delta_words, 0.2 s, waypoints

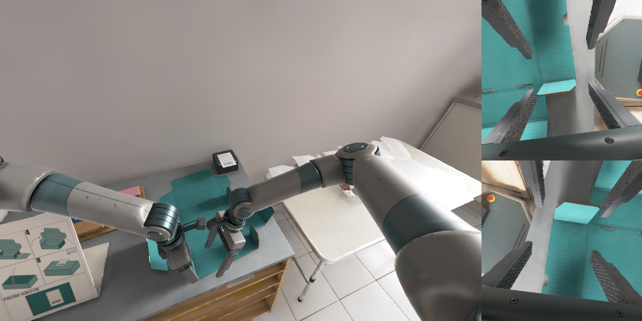R -92 677 303, -37 91 -20, -46 0 89, 99. L -165 649 271, 9 99 5, 46 0 -89, 90. Base. Camera 718, 0 63 78, 100 0 0

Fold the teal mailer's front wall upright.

R down 1 tipaway 0 L left 1 down 1 tipaway 0 B500500500
